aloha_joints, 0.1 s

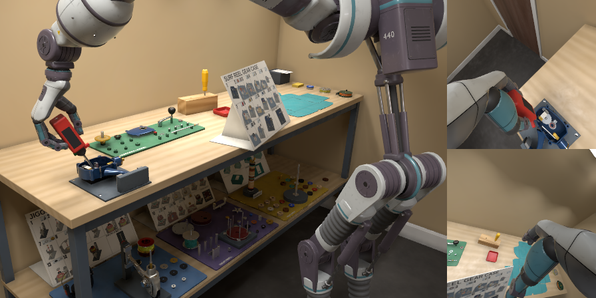R joints 119 21 -63 112 70 -114 81, 597 68 567, 0 0 -100, 100 0 0, 119, tips 21 -14 152, 30 130 154, 6 130 155. L joints 58 117 -79 90 106 -53 74, 257 883 170, 9 -47 -88, 18 -86 48, 36, tips 21 -29 153, 29 -85 154, 5 -86 154. Torso joints 500. Base. Camera -923 989 584, 83 -42 -37, -44 -90 3
[1.006, 2.044, -1.372, 1.568, 1.855, -0.924, 1.294, 0.30, 0.021, -0.029, 0.153, 0.029, -0.085, 0.154, 0.005, -0.086, 0.154, 2.083, 0.365, -1.098, 1.957, 1.224, -1.982, 1.411, 1.00, 0.021, -0.014, 0.152, 0.030, 0.130, 0.154, 0.006, 0.130, 0.155, 0.500, 0.000, 0.000, 0.000]

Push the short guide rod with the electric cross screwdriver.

[1.005, 2.049, -1.361, 1.572, 1.855, -0.933, 1.297, 0.18, 0.024, -0.063, 0.142, 0.029, -0.062, 0.147, 0.006, -0.074, 0.150, 2.082, 0.367, -1.097, 1.958, 1.225, -1.982, 1.410, 1.00, 0.021, -0.014, 0.152, 0.030, 0.130, 0.154, 0.006, 0.130, 0.155, 0.500, 0.000, 0.000, 0.000]
